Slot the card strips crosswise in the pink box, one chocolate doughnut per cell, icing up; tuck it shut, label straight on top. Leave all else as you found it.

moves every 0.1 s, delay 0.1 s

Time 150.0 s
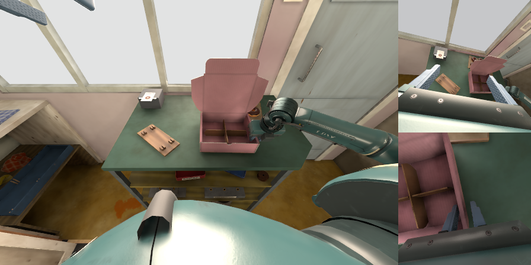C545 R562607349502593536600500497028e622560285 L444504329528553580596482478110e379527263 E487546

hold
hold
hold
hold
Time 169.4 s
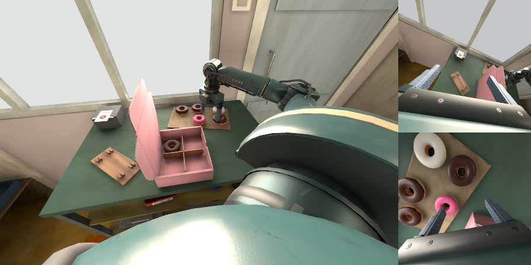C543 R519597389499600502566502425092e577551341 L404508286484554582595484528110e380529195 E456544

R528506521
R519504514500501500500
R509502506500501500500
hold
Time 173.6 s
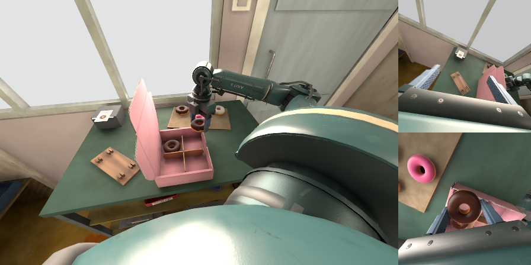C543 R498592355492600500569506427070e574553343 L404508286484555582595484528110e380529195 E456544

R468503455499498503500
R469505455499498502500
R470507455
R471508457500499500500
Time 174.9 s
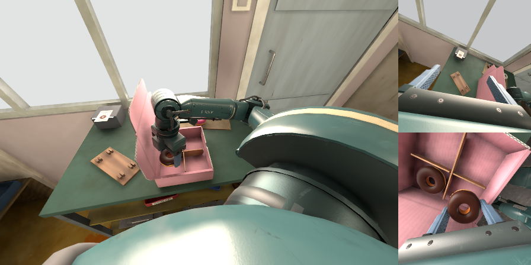C543 R475597322490599498571506430070e548566347 L404508286484554582595484528110e380529195 E456544

R499512501
R499521501500500500490
R499528501500500500509
R500530500
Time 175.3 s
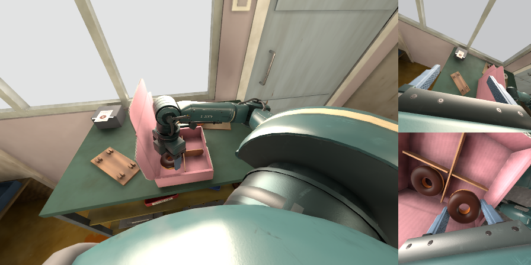C543 R475605322490599497571506430069e550569345 L404508286484554582595484528110e380529195 E456544

R501526499
R500519499
R500513500500500500510
R500506500
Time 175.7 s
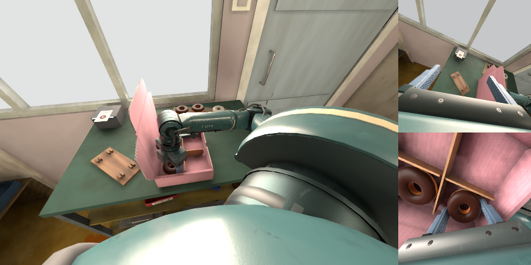C543 R475614322490599497571505430079e551572344 L404508286484554582595484528110e380529195 E456544

hold
R500500500
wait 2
R500491500
R500481500
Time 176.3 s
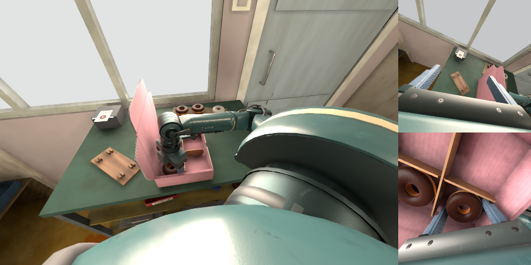C543 R475615322490599497571505430080e551572344 L404508286484554582595484528110e380529195 E456544

R499468501
R499461502501500500512
R500463507501498500500
R502472513502495500500
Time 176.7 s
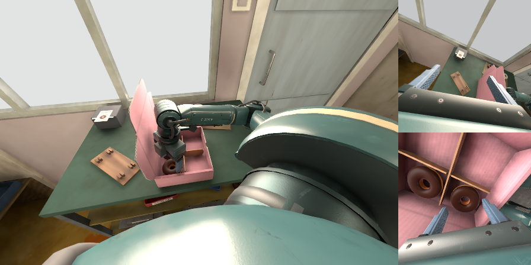C543 R475603323490599498571506430081e549568346 L404508286484554582595484528110e380529195 E456544

R503484526503490499500
R504492537504486500500
R504497544505483500500
R504498546506482500500
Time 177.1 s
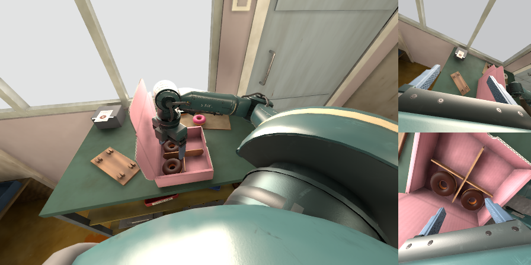C543 R476594335490599501582509443092e552562347 L404508286484554582595484528110e380529195 E456544

R503499545507481499500
R502499545507481499500
R502500544506481499500
R502501543506481499500
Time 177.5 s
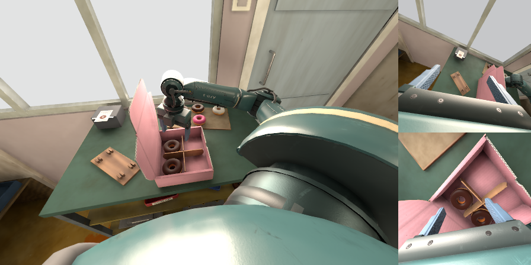C543 R477594353490599508594512468092e555559348 L404508286484554582595484528110e380529195 E456544

R500501542506481499500
R500501542506481499500
R499502541506480499500
R499503541505480498500
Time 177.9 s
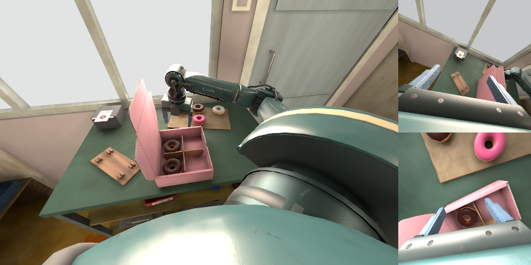C543 R477594369489599512599512491092e555558348 L404508286484554582595484528110e380529195 E456544

R499504541505480498500
R498504541504481498500
R498504542504481498500
R498505543504480497500
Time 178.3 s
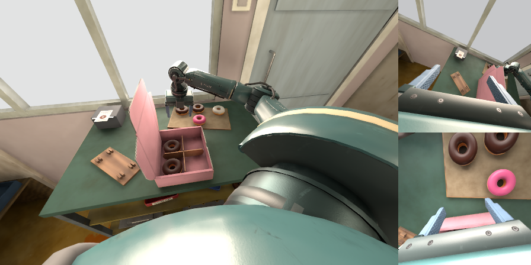C543 R477595386488598515598509520092e551556349 L404508286484554582595484528110e380529195 E456544

R498506543504480497500
R496507544503480497500
R496507544502481498500
R497506542502482498500
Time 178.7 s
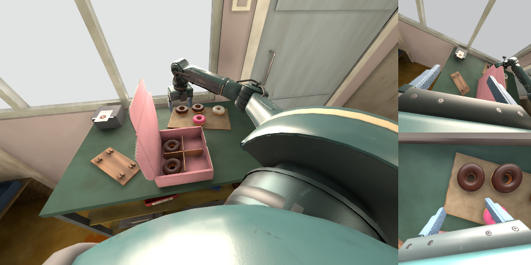C543 R476598404487598516588504547092e542555350 L404508286484554582595485528110e380529195 E456544

R498505532502486498500
R498503521501490498500
R499501511
hold
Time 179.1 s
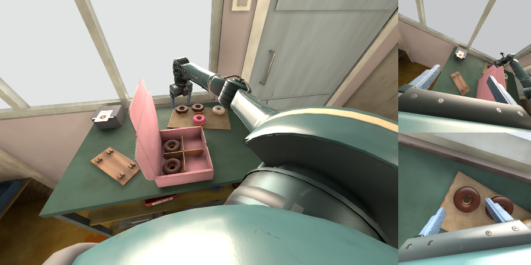C543 R475600418487598515576501565092e526551350 L404508286484554582595485528110e380529195 E456544

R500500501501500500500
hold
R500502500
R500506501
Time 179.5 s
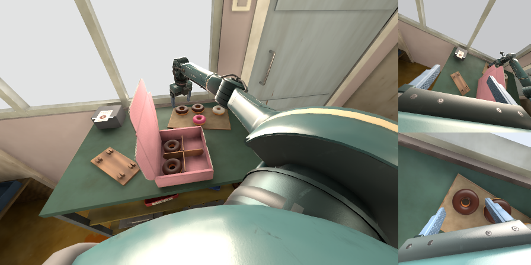C543 R475600419487598515576500565092e527551350 L404508286484554582595484528110e380529195 E456544

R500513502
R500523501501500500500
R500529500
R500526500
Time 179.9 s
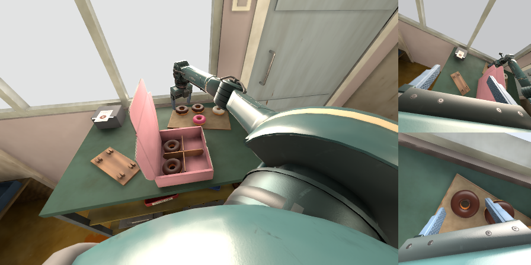C543 R475607419487598516576499565092e526554349 L404508286484554582595484528110e380529195 E456544

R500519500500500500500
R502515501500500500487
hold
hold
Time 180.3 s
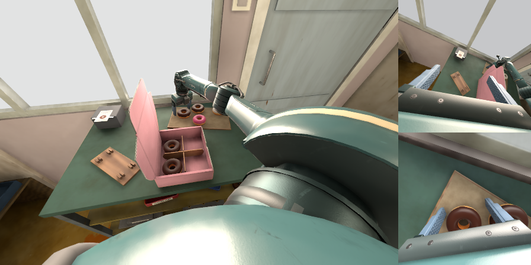C543 R475614419486598516576500565090e525556349 L404508286484555582595484528110e380529195 E456544

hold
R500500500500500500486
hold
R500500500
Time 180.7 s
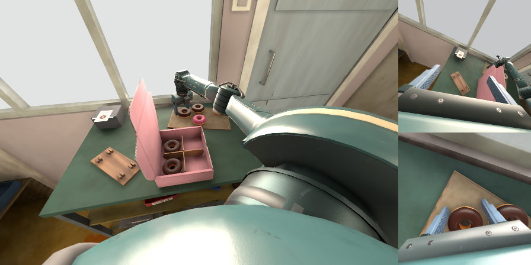C543 R475613420486598516576500565066e525556349 L404508286484554582595484528110e380529195 E456544

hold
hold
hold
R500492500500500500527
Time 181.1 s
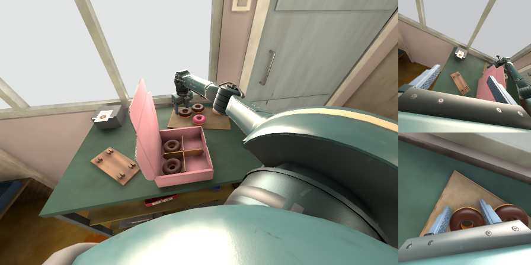C543 R475613420486598516576500565065e525556349 L404508286484554582595484528110e380529195 E456544

R500484500
R500475500500501500500
R500472498500502500500
R503477495501506500500
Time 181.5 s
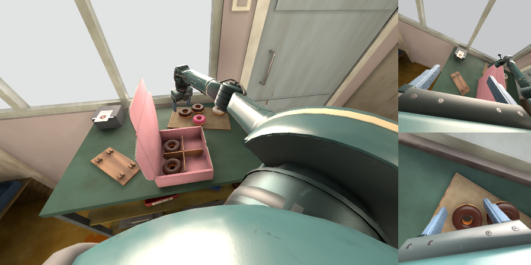C543 R475605419486598516577500564092e527553350 L404508286484554582595484528110e380529195 E456544

R505486492501510500500
R506491489501514500500
R506491489501517500500
R506493490500518500500
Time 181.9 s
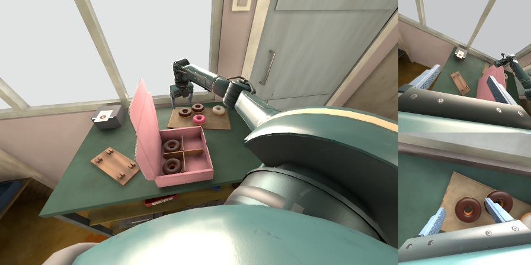C543 R477600416489597520586499551092e533553351 L404508286484554582595484528110e380529195 E456544

R505495492500519500500
R504496494500519500500
R505498496500519500500
R504500497499518501500
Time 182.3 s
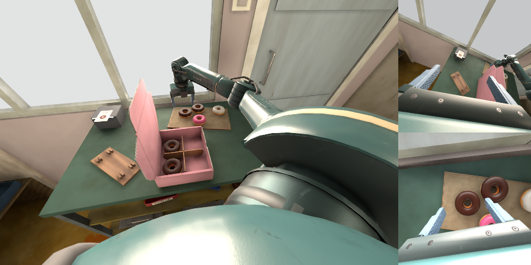C543 R480598413495597522597500523092e537553351 L404508286484554582595484528110e380529195 E456544

R503502498499518501500
R502503498500518500500
R502504498500517499500
R502504499499513499500
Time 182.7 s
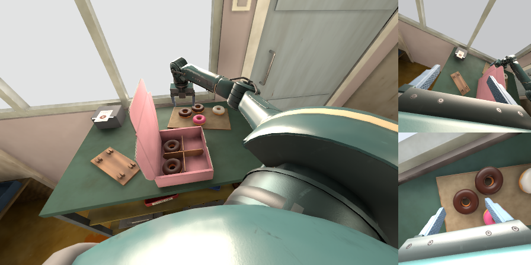C543 R481598412499598522600500501092e537553351 L404508286484554582595484528110e380529195 E456544

R502503500499508500500
R501502500500504500500
hold
hold
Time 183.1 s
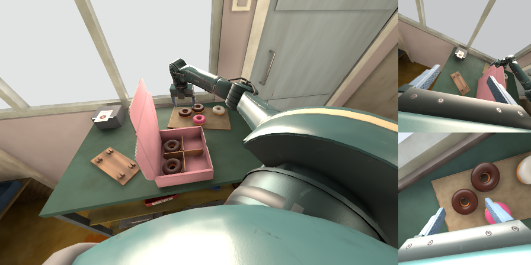C543 R481600412502598521599500490092e535554351 L404508286484554582595484528110e380529195 E456544

hold
R499506500
R499514501
R499524501
R500529500
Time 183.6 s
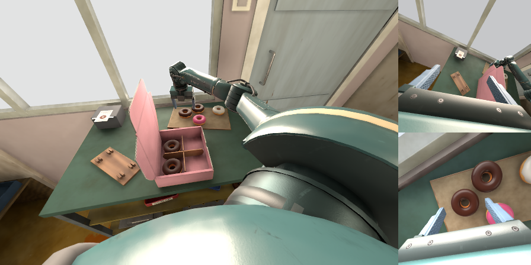C543 R481603412502598521599500490092e535555350 L404508286484554582595484528110e380529195 E456544

R500526500
R500519500
R500509500
hold
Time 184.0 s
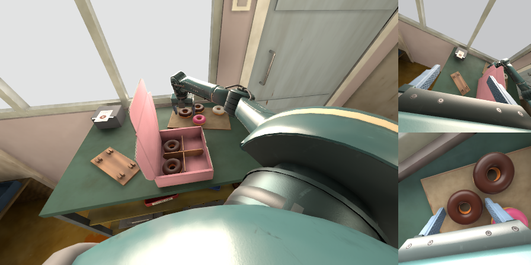C543 R481613412502598521599500490092e534559349 L404508286484554582595484528110e380529195 E456544

hold
R500500500500499500487
hold
hold
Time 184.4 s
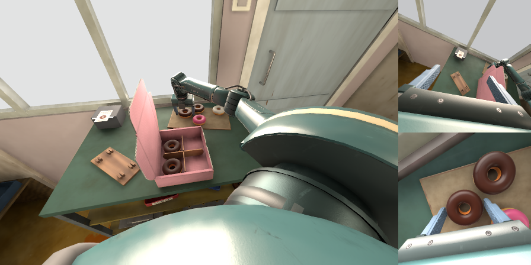C543 R481613412502598521600500491079e534559349 L404508286484554582595484528110e380529195 E456544

hold
R500500500500500500486
hold
hold
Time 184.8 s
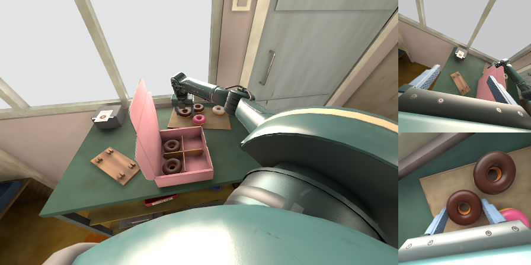C543 R481613412502598521600500491073e534559349 L404508286484554582595484528110e380529195 E456544

hold
hold
hold
R500491500500500500490
R500482500500500500490
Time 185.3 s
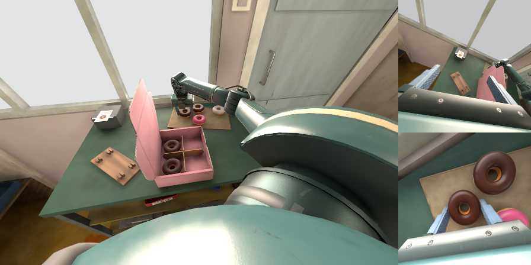C543 R481613412502598521600500491068e534559349 L404508286484554582595484528110e380529195 E456544

R500473498500499500490
R501471494499496500500
R502476486499491499504
R504483479498487498500
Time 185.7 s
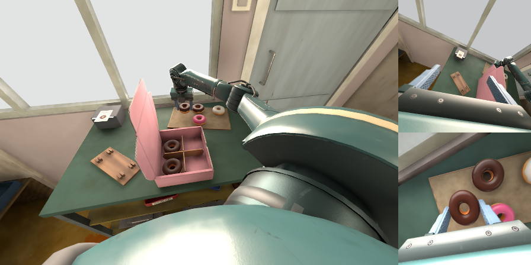C543 R481602409501598521600499497064e538555350 L404508286484554582595484528110e380529195 E456544

R505487473498483498500
R506487470498481498500
R506489468498481498500
R507489468498481499500
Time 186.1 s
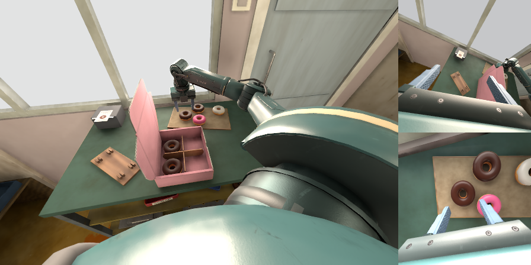C543 R483596397499598519597496523068e548554350 L404508286484554582595484528110e380529195 E456544

R507490468498480499500
R507492468498480500500
R506494467497481500500
R507496466498481500500
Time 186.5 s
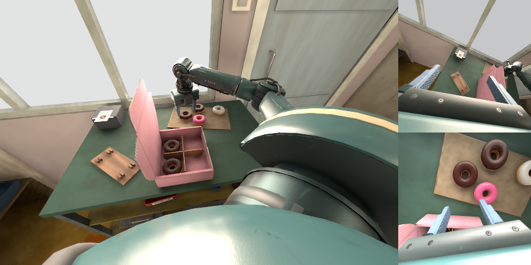C543 R486593383495599516587496549068e558553349 L404508286484554582595484528110e380529195 E456544

R508498466498481500500
R509501465498480500500
R508503465497480500500
R508506464497481499500
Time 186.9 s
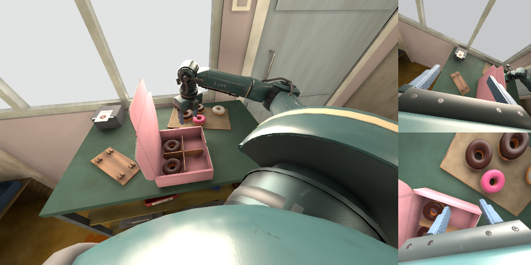C543 R489592371492599513572497569068e564552347 L404508286484554582595484528110e380529195 E456544

R508508464497481499500
R508510465497482499500
R507509473497486499500
R505507482497491499500
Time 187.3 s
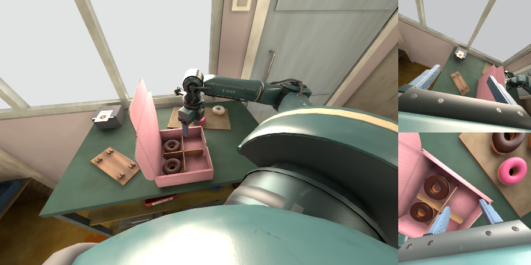C543 R493596355491599507550499587068e572551344 L404508286484554582595484528110e380529195 E456544

hold
R501501498
R500500500500500500500
hold
R499500501500500500524
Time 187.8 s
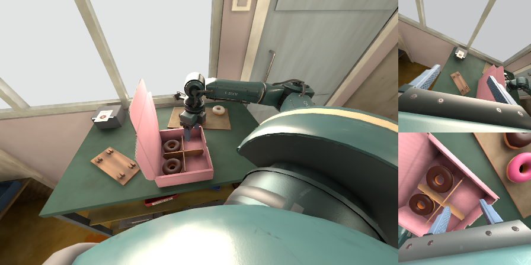C543 R493597353491599505547500589068e572551344 L404508286484554582595484528110e380529195 E456544

R498498508
R496496518501499500500
R492494533501497499500
R489494546501496498500
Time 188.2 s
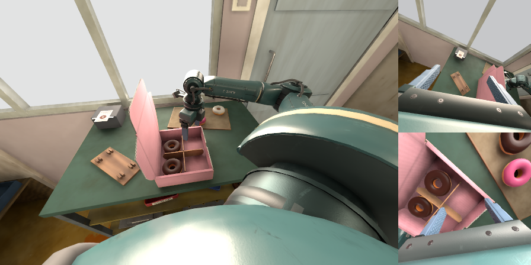C543 R492596360491599505545499589092e569552345 L404508286484554582595484528110e380529195 E456544

R487498553501496498500
R486503555501496498500
R486507555500495497500
R487510554499494496500
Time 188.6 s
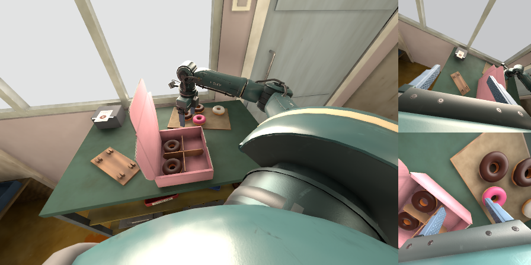C543 R487596380494600505540498592092e560553348 L404508286484554582595485528110e380529195 E456544

R488511552498494496500
R490510549498495497500
R493507540498496497500
R496503528499497498500
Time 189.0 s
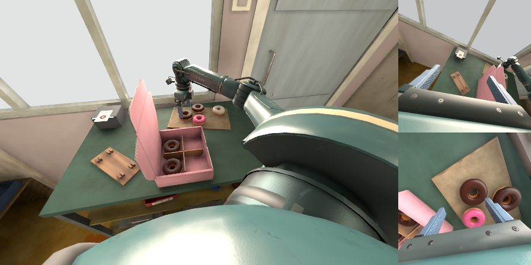C543 R482600402499600500532500595092e537553351 L404508285484555582595485528110e380529195 E456544

R498500515500498499500
hold
hold
R500501500
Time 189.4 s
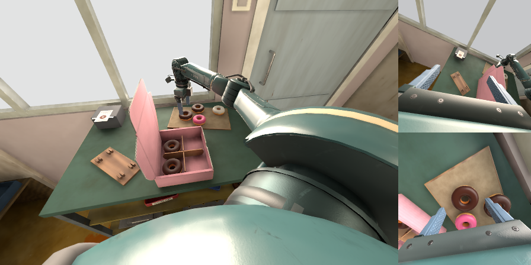C543 R482600406500600500530500595092e532551351 L404508286484554582595485528110e380529195 E456544

hold
hold
R501506500
R501514500
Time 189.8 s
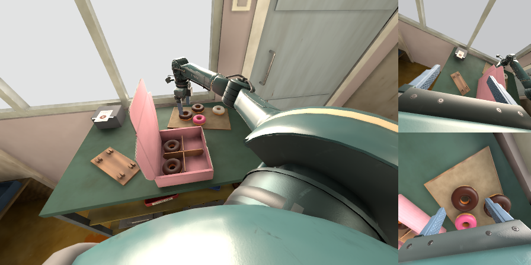C543 R482601406500600500530500595092e532552351 L404508286484554582595484528110e380529195 E456544

R501524500
R500529500
R500527499
R500519499
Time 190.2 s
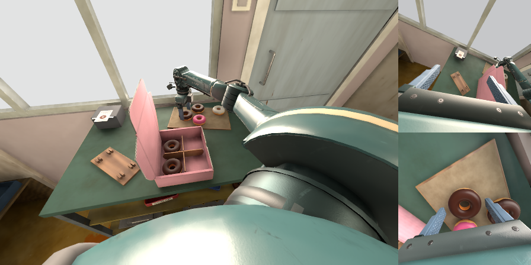C543 R482612406500600500531500595092e532556350 L404508286484555582595484528110e380529195 E456544

R501510500
hold
hold
R500499500500500500487
hold
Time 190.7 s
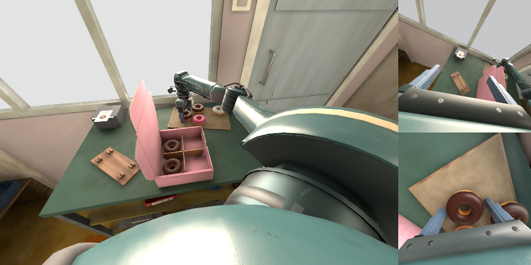C543 R482614406500600500531500595092e532557350 L404508286484554582595484528110e380529195 E456544

R500500500
hold
R500500500500500500487
hold
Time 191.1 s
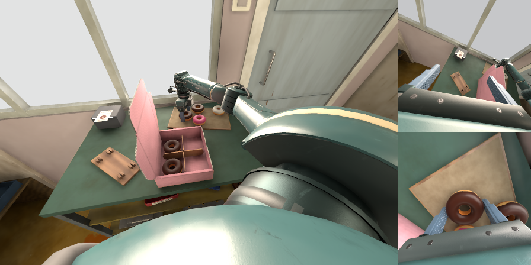C543 R482614406500600500531500595079e532557350 L404508286484554582595484528110e380529195 E456544

hold
hold
hold
hold
R500492500500500500497
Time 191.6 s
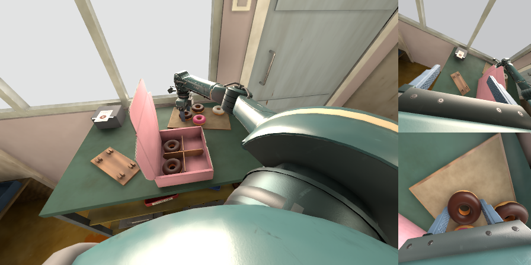C543 R482614406500600500531500595068e532557350 L404508286484554582595484528110e380529195 E456544

R500484500
R500475499
R500472496
R501474485500501499500
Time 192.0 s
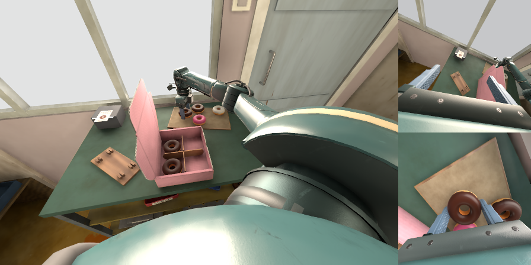C543 R482607405500600500531500595068e534554350 L404508286484554582595484528110e380529195 E456544

R504478473500502499500
R507481462500503500500
R508481455500505501500
R510484450500506501500
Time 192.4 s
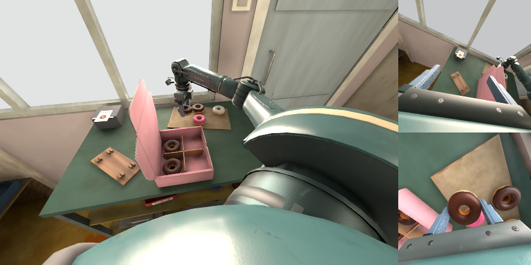C543 R484598393500600501534499594068e547553350 L404508286484554582595484528110e380529195 E456544

R511487448500506502500
R512494448500506501500
R512499447499506500500
R512505448499505500500
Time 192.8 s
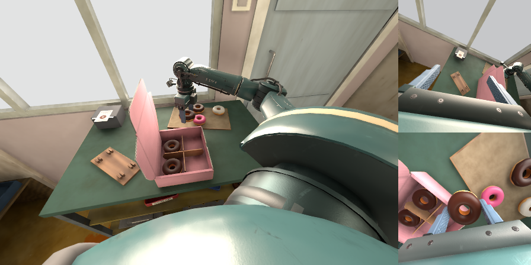C543 R488593375499600502541499591068e558553349 L404508286484554582595484528110e380529195 E456544

R512509452498504500500
R510510463498503499500
R506508476498502499500
R502504488
